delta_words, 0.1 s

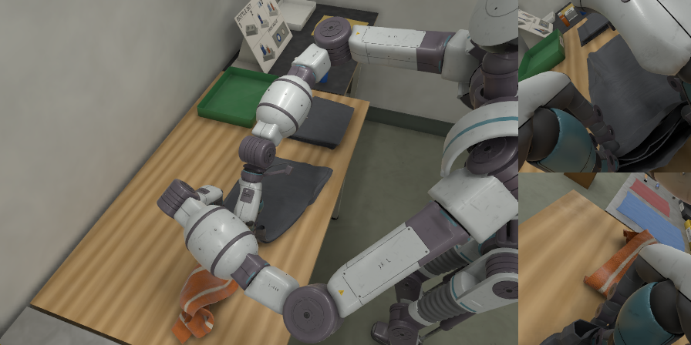R -30 1059 827, 0 100 1, -36 1 -93, 0, tips 21 43 153, 31 61 155, 8 62 154. L -147 1057 875, 1 100 6, -36 6 -93, 0, tips 24 -49 153, 33 -66 155, 7 -63 152. Base. Camera 1136, 0 70 71, 100 0 0

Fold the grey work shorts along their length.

R right 5 up 13 away 10t505536485i497476488m499489494 L right 4 up 13 away 10 tipaway 0t503464483i495523489m500505497 B500500500
